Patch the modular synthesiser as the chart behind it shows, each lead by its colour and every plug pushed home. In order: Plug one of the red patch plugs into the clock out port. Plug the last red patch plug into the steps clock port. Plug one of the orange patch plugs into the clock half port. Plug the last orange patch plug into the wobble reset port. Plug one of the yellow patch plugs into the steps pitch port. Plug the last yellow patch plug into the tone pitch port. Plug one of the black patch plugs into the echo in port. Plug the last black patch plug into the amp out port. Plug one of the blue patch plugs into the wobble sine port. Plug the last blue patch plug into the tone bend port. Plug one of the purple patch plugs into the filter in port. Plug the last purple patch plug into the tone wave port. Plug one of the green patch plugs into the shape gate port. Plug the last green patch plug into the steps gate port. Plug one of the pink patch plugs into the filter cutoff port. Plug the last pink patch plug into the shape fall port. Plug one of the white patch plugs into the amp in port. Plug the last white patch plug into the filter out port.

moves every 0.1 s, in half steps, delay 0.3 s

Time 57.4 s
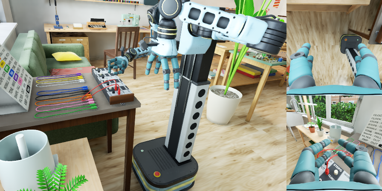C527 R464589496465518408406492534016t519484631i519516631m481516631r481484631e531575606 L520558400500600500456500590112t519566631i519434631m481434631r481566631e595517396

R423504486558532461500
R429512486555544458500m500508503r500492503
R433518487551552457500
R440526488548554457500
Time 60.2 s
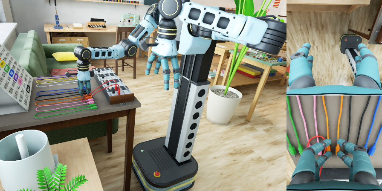C527 R427622486498600499455500589013t519485631i519515631m481515631r481485631e482569542 L520558400500600500456500590112t519566631i519434631m481434631r481566631e595517396

R505498494
R500498506
R498498511
hold
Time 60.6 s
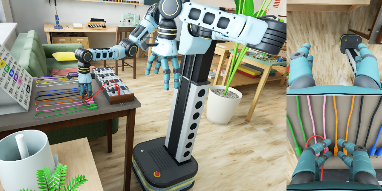C527 R430623482498600499455499589013t519485631i519515631m481515631r481485631e483568539 L520558400500600500456500590112t519566631i519434631m481434631r481566631e595517396

hold
hold
hold
R502510504499502499500
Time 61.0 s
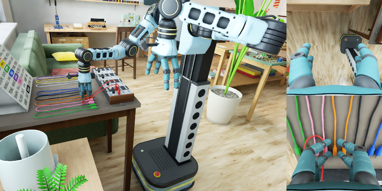C527 R429623483498600499455500589013t519485631i519515631m481515631r481485631e483568539 L520558400500600500456500590112t519566631i519434631m481434631r481566631e595517396

R500520506
R500532506
R502534504t500505500i500495500m500495500r500505500
R502528504500502500500
R502520504t500505500i500494500r500505500
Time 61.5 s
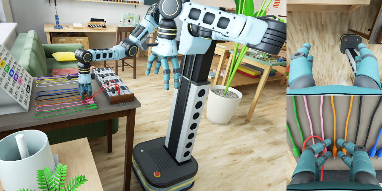C527 R429625483498600499456500590013t519485631i519515631m481515631r481485631e483568539 L520558400500600500456500590112t519566631i519434631m481434631r481566631e595517396

Rt500505500i500494500m500495500r500505500
R502522504t500505500i500494500m500495500r500505500
Rt500505500i500494500
Rt500506500i500493500m500499500r500501500
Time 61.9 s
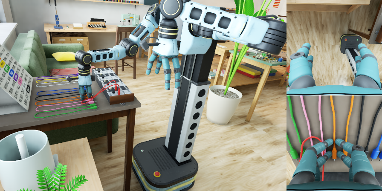C527 R429627483498600499457500590002t519491631i519510631m481514631r481487631e483567539 L521557400499600500456500590112t519566631i519434631m481434631r481566631e595517396

Rt500507499i500493499
Rt500507497i500490496m500491497r500509497
Rt500516492i500477488m500478490r500522490
R502522504t500522486i500467478m500469482r500531482
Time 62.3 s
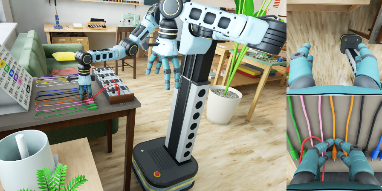C527 R429627483498600499457500590000t519493633i519508633m481514632r481487632e483567538 L521558401500600500456500590112t519566631i519434631m481434631r481566631e595517396

R502510504t500524486i500466477m500467481r500532481
R502496504m500468481
R503476503r500531481
R503458503e493498507
